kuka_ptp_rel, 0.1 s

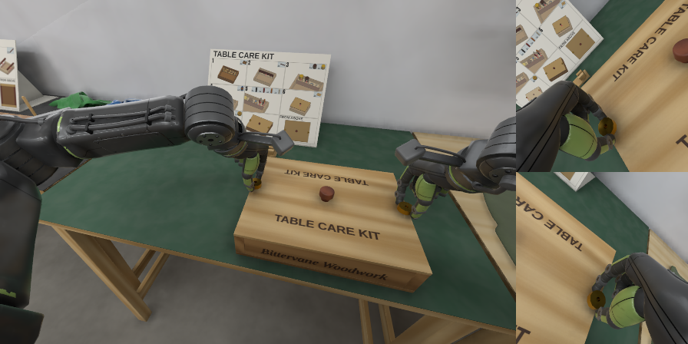R joints 97 56 -79 121 -111 87 -116, 466 -204 88, -1 0 -100, 100 0 -1, 7, tips 5 31 125, 25 61 125, 7 45 69, -10 42 62, -22 41 55. L joints 100 44 -83 119 70 -82 64, 467 110 91, 1 0 -100, -98 21 -1, 11, tips 15 -29 124, 15 -65 125, 7 -45 63, -10 -43 56, -22 -42 51. Torso joints 235. Base. Camera 105 19 416, 76 18 -63, 22 -97 0

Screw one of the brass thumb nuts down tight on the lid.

R: GRIP(0.0)
R: SET_thumb({thumb_x 1.4, thumb_y 0.1, thumb_z -0.5})
R: SET_index({index_x -1.3, index_y 0.0, index_z -0.1})
L: GRIP(0.0)
